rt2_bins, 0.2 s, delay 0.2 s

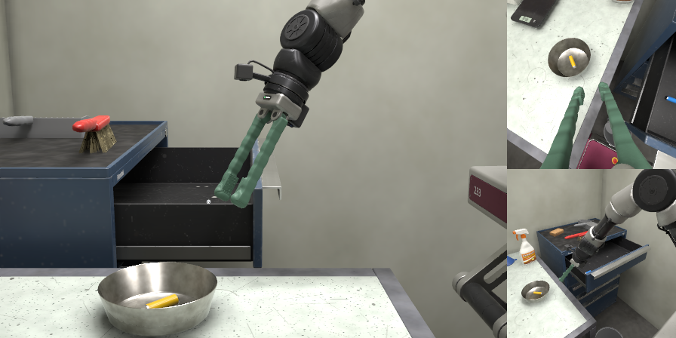R 632 208 129, 46 30 -84, 55 -83 1, 30. Camera 608 1029 329, -1 -98 -20, -100 1 0

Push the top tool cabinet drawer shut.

0 109 95 134 128 128 107 175
